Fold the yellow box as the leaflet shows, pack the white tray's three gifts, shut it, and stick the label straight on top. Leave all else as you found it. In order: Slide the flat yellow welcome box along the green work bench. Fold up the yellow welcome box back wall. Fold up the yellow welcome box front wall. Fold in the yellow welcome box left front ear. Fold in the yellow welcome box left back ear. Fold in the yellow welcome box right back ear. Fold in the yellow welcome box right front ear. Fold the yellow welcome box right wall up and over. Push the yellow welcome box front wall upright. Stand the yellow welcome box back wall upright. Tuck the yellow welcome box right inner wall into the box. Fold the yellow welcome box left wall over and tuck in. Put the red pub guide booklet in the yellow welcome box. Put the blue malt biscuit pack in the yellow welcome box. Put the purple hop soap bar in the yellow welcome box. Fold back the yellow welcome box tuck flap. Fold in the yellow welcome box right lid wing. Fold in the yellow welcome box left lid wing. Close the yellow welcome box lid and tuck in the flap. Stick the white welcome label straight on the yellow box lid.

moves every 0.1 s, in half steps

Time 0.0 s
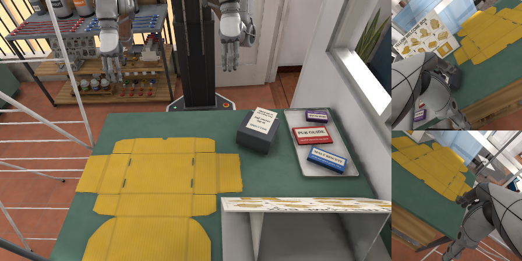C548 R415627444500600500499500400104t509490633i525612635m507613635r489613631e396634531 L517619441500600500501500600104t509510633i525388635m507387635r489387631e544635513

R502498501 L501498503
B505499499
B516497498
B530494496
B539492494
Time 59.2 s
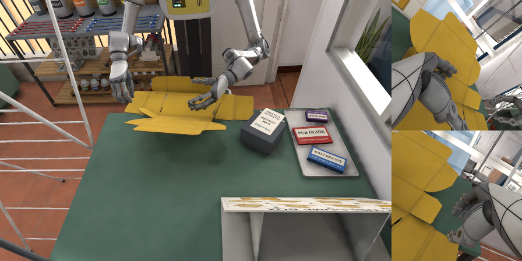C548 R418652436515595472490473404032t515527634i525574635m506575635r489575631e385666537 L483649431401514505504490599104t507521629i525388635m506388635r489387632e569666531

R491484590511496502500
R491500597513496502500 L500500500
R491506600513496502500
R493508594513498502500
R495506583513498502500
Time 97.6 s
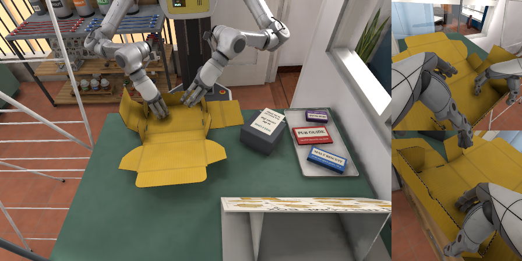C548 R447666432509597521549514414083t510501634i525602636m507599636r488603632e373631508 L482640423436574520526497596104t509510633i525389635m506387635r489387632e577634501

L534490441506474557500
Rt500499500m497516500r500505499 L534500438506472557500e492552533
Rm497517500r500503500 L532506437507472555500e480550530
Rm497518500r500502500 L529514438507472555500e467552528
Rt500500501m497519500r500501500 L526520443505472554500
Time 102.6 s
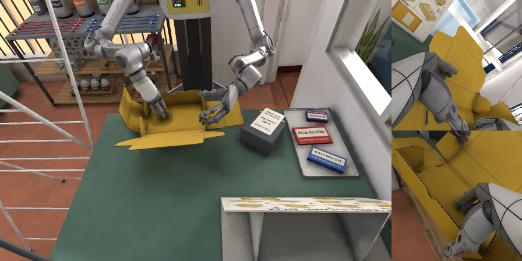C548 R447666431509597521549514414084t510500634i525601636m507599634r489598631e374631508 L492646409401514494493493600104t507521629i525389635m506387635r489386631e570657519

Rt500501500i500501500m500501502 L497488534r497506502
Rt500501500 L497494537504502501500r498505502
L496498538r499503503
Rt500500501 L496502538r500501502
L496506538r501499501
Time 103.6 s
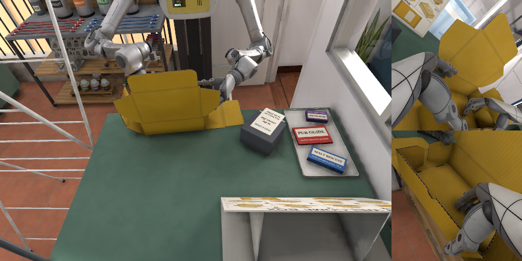C548 R447666432509597521549514414080t511503634i525598636m507600634r489599631e374631508 L491646425401514494493495600104t507521629i525389635m506387635r491382629e572666533

Rt499509500i500498500m500496501 L498530506477502499500r490508503
Rt499501500i500503499m500497501 L499530504474502499500r491511505
Rt498496500i500506499 L501526503478500500500r491508505
Rt498495500i500506500m499499502 L500524500486500500500r492508504
Rt499496500 L500520500494500501500r492502502
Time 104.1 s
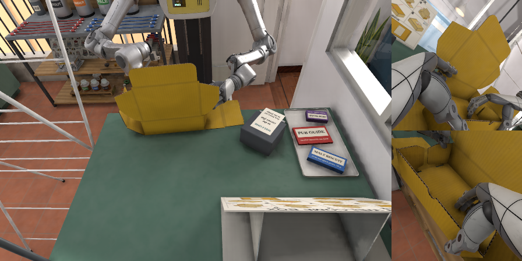C548 R447666432509597521549514414078t511505634i525599636m507600634r489598631e374632508 L491651427401514491494522597104t507521629i525389635m506387635r488391633e577664534

Rt499497500i500503500 Lr492499500
Rt499498500 Lr492495498
Rm499501502 Lr492493496
Rt500499500i500501500 Lr493493495
Lr493494495
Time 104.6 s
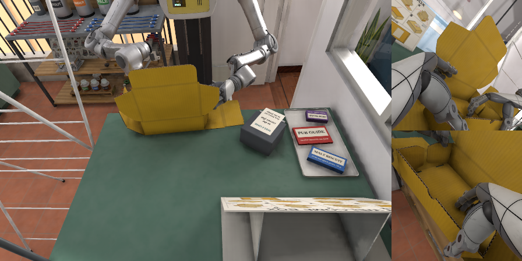C548 R447666432509597521549515414084t510500634i525601636m507599634r489598631e374631508 L491651428401514490493524597104t507521629i525389635m506387635r488385631e578664534

Rt500501500 Lr493499498
Lr493505503
Rt500504501i500499500m500500502 Lr493507505
Rt500503501 Lr492507505
Lr492508505
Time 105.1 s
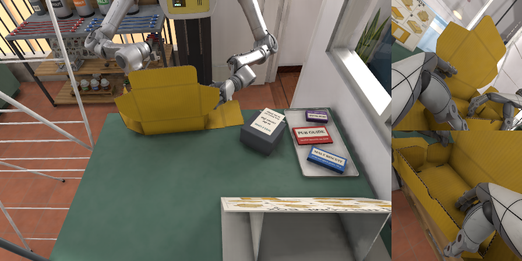C548 R447666432509597521549515414084t510500634i525601636m507599634r489598631e374631508 L491651428401514490493524597104t507521629i525389635m506387635r489385631e578664534

Rt500504500i500499500 Lr492509505
Rt500508500i500497500m499499501 Lr491508503
Rt500508500 Lr491505500
Rt499503500i500499500 L499512497r491498498
Rt499499501i500502500m499500502 Lr491494496
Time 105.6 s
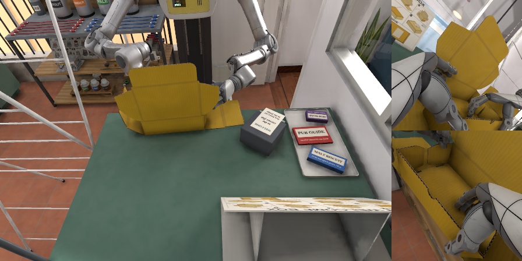C548 R447666432509597521549514414078t511505634i525599636m507600634r489598631e374632508 L491651428401514490494524597104t507521629i525389635m506387635r488389633e578664534

Rt499497500 L502512494506500499500r492494495
Rt499498500i500502500 L501510491r492493495
Ri500502500m500500502 L499510490504502501500r493496498
L498510492r494501503
Lr495507505
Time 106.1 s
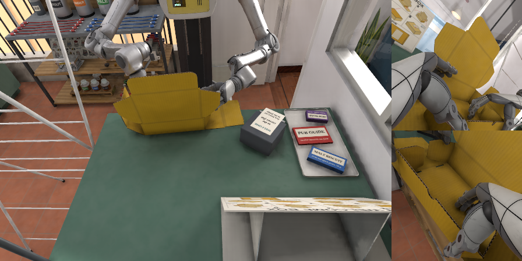C548 R447666432509597521549515414085t510500634i525602636m507599634r489597631e374631508 L491651426401514490494525597104t507521629i525389635m506387635r488379627e579662533

Rt500502501i500499500 L498510496506500502500r495507505
Rt500503501 Lr494508505
Rt500505501i500498500 Lr494510505
Rt500509500i500497500m499499501 Lr494513504
Rt500514500i500494500m499497501 Lr494508501
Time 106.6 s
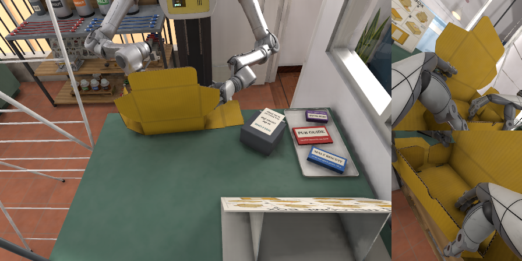C548 R447666432509597521549514414084t510500634i525600636m507600634r489598631e374631508 L491651426401514490494525597104t507521629i525389635m506387635r489389634e579663533

Rt500510500i500496500 Lr493497497
Rt499503500i500500501m499498501 Lr493493496
Rt499499501i500503500m499499502 Lr493493496
Rt499498501i500503500 L499512497r493491495
Rt499499500i500503499 Lr493492497
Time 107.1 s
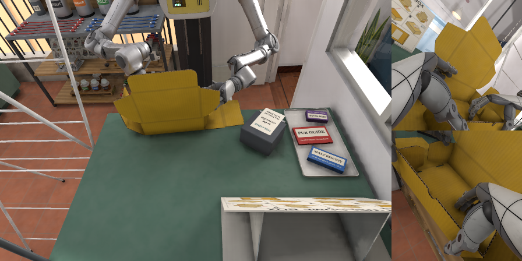C548 R447666432509597521549514414079t511504634i525598636m507600634r489598631e374632508 L491651426401514490494525597104t507521629i525389635m506387635r488386630e579663533

Rt499500500m500500502 Lr494496500
Lr494507505
Rt499499500i500501500 Lr494507505
Ri500501500 Lr493508505
Ri500501500 Lr493511505
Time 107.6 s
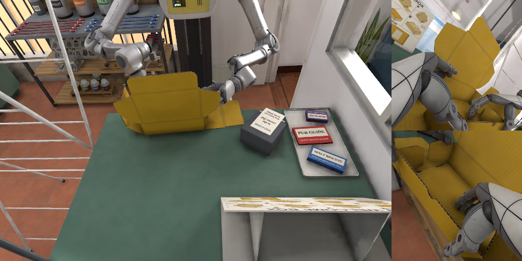C548 R447666432509597521549514414084t510500634i525601636m507599634r489598631e374631508 L491651426401514490494525596104t507521629i525389635m506387635r489382630e579663533

Ri500501500 Lr493516505
Rt499500500 Lr493515503
Lr493505500
Rt500502500 Lr493494496
Rt500504500i500498500 Lr494493496
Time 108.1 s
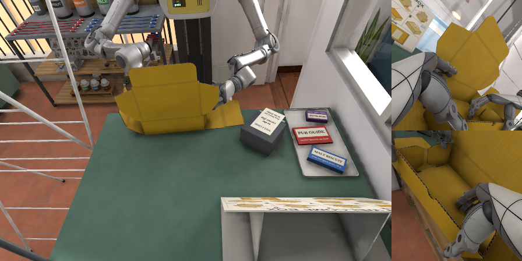C548 R447666432509597521549515414086t510499634i525602636m507599634r489598631e374631508 L491651426401514490494525597104t507521629i525389635m506387635r488394633e579663533

Rt500505500 Lr494490496
Rt500503500i500499500 Lr494486495
Rt500501500 Lr495489497
Rt499500500i500501500 Lr495498501
Rt499499500 Lr494507505
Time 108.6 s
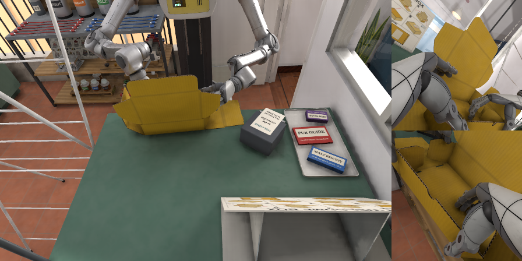C548 R447666432509597521549514414082t511502634i525601636m507599634r489597631e374631508 L491651426401514490494525597104t507521629i525389635m506387635r489375626e579663533

Ri500501500
Rt500499500 Lr492509505
Ri500501500
Rm499501501
hold
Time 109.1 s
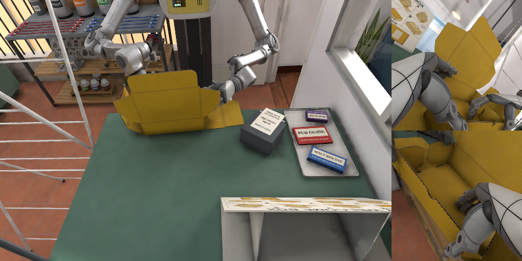C548 R447666432509597521549514414085t510500634i525602636m507599634r489597631e374631508 L491651426401514490494525597104t507521629i525389635m506387635r489383631e579663533

hold
R497494505 L500512500
R497464505t500510502i500495501m499498502 L499514502
R497424501t501528500i499484501m500490501r500499500
R494400498503504499500t503543494i499475499m500486499r500498500 Lt500499500
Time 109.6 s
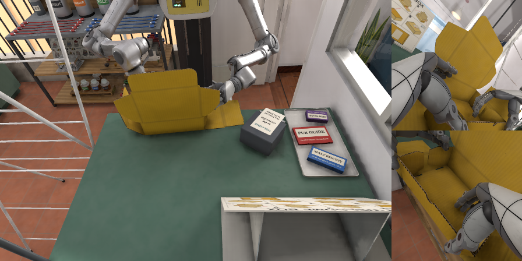C548 R447659432508597525549518414068t512511635i525595637m506596635r488597631e373627505 L491651426401514490494526596104t507522628i525389635m506387635r490384632e579663533

R483406493500518493500t499492499i500506499m500499500r500499500 L501512503t500497500
R483446493500520493500t496477500i501512499m500502500r500496500 L499512502t500499500
Ri501509499m500499500r500494500 Lt500499501
Ri500495499m500493500r500491500 Lt500496502
R500500500500500500500i500491500m500490501r500490500 L500500500500500500500t501493503
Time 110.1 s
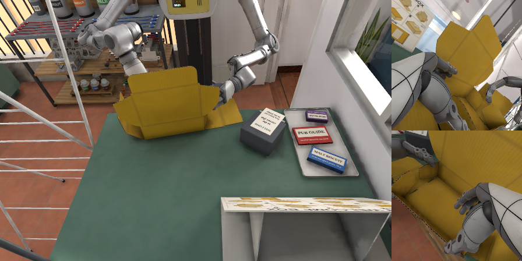C548 R444647431514596523541516410071t511504634i525594635m506589635r488590631e371623504 L491651427401514490494525597104t507520629i525389635m506387635r490384632e579663533

Ri500490500m500494500r500494500
Ri500490500m500495500r500495500 L500502500t501494502r494503501
R501498503i500495500m500496500r500496500 Lr495505502
Ri500495500 Lt501495501r494506503
Rt501517500i499492499m500496499 Lt501494501r494507503
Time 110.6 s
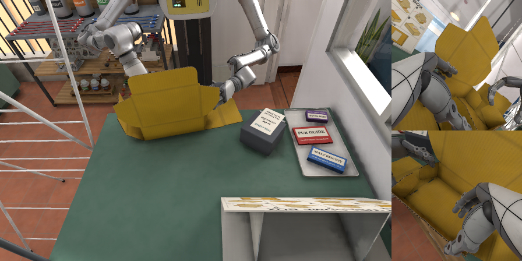C548 R444646431514596523540516410062t511503634i525582635m506580635r488581631e371622504 L491651427402514490494527596104t508513632i525389635m506387635r486386633e580663533

Rt502535496i499483496m500492497
Rt500498499i500501500m500501500
Rt498489500
R496490499499506497500t498488501 L500510500506500502500
R489476498499514494500t500503500 L499516497509500501500
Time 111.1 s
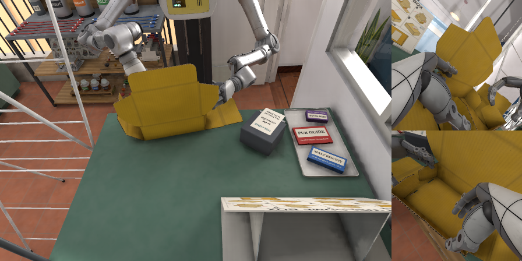C548 R444646431515596523539516409052t512511634i525579635m506579635r488580631e370622505 L491651427401514490494527596103t509508632i525389635m506387635r485390635e580663533

R476462493498530489500t501508500 L499516497509500501500t498513496
R461452483497546483500t501508500 Lt499510498
R448450477497556479500t501507500 Lt499509497
R445452478497560476500t501514498i500493499m500496499 Lt499506497
R450462481496556478500t500501500i500501500m500499500 Lt500503499
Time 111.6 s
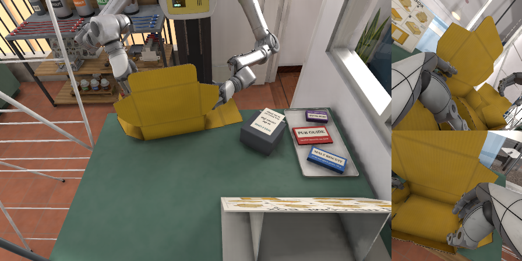C548 R435634426537592510501510401038t514524634i525578635m506579635r488580631e365624509 L491651426401514490494526596104t507520629i525389635m506387635r488390635e579663533

R471478490496534488500t500499500i500502500m500501500 Lt500501500
R491494496t499496501i500503501
hold
R502498501500500500500 L500500500500500500500
hold
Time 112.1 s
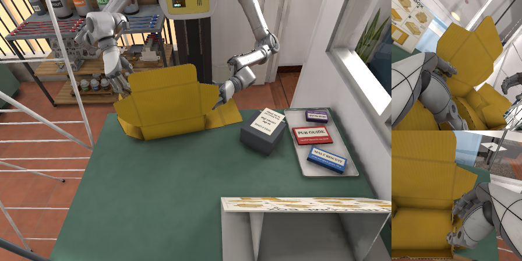C548 R431631424544590502486509401041t514522634i525579636m506580635r488580631e364625511 L491651426402514490494527596104t507521629i525389635m506387635r486390635e579663533

hold
L502504501
hold
hold
R498500499500502500500
R484494494500518493500 L502514501507500500500
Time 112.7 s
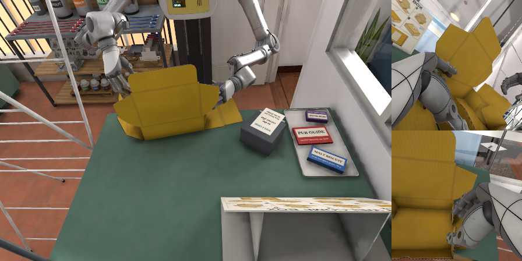C548 R431631424544590502486509401041t514522634i525579636m506580635r488580631e364625511 L491650426401514490494527596104t507521629i525389635m506387635r484390635e580663533

R469488492499534487500 L503522499509502501500
R458490491498548482500 L503522499509502501500
R453496491496556478500
R449502490496560478500 L501516498
R448504492496560478500
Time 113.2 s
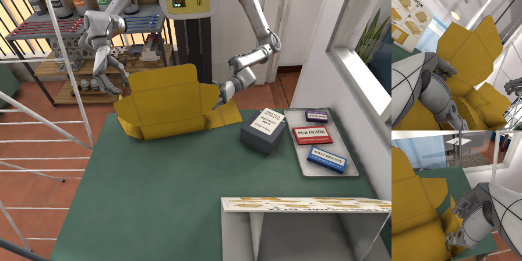C548 R420629420554581479447513416041t514522634i525579636m506580635r488580631e364632516 L491652427401514491494526596104t507521629i525389635m506387635r489389634e581662532

R452508492496560478500
R454514493496560478500
R461528493496554481500
R469546492497548483500
R481568492499538487500e528544519
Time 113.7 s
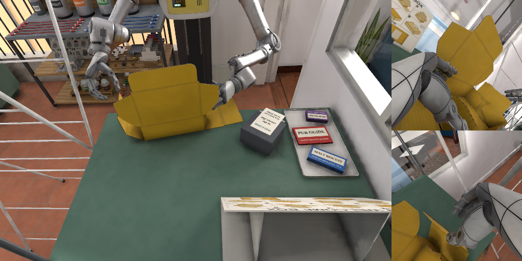C548 R409632417552570451418523447041t514522634i525579636m506580635r488580631e370643520 L491652427401514491494526596104t507521629i525389635m506387635r489389634e581662532

R493582493498530492500e526544522
R499580494497522493500e526542522
R502568497499516494500e526536519
R503538499499510497500e517518511
R501514498
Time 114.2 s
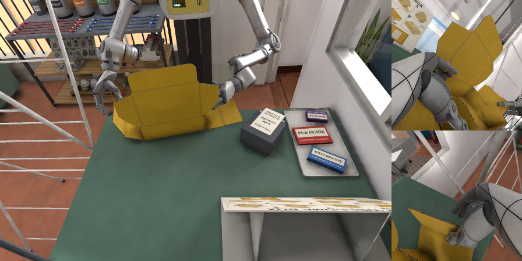C548 R407651415545566439411529466040t514523634i525579636m506580635r488580631e375652526 L491652426401514490494526596104t507521629i525389635m506387635r489389634e581662532

hold
hold
R502498526 L500514500
R501496553 L501514503
R500494579
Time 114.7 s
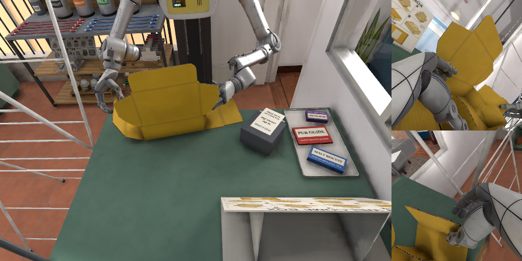C548 R407651419544566439410529467040t514523634i525579636m506580635r488580631e374654529 L491652427401514491494526596104t507521629i525389635m506387635r489388634e581662533

R507494591500498500500e478524558 L501514503
R527504593498492499500e482526560 L501514503
R549514585497486501500e495530559 L501514503
R572518572497484501500e512532544
R589518557497486498500e527530525
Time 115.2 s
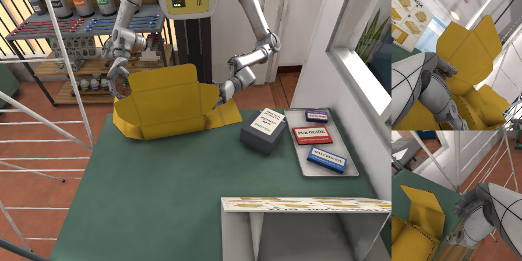C548 R414652441548565440412528461040t514523634i525579636m506580635r488580631e372662543 L491652427401514491494526596104t507521629i525389635m506387635r489386634e581662533

R601516536498492499500e546528499
R608512521500496500500e563524477
R611510514e573520467
R609510510e575518466
R593508497e567510465
